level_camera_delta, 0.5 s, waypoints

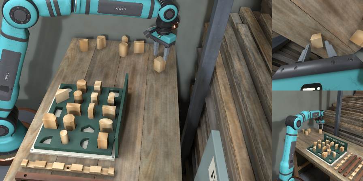R 142 709 1047, 0 100 0, -70 0 72, 49. Camera 791, 3 67 75, 100 -4 0

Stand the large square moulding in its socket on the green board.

R501533498500500500500
